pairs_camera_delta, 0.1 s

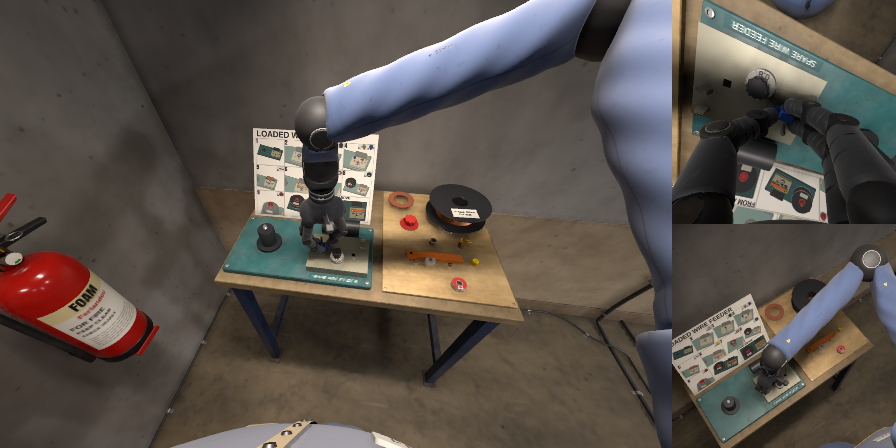R -36 54 710, -2 68 74, -98 14 -15, 8, tips 0 -18 176, 15 10 177, -15 16 178. Camera 614, 0 -71 -71

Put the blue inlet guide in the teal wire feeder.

position x=+0 y=+4 z=+3 grip=-8 thumb thumb_x=+0 thumb_y=+6 thumb_z=-2 index index_x=+0 index_y=-2 index_z=-1 middle middle_x=+0 middle_y=-8 middle_z=-3
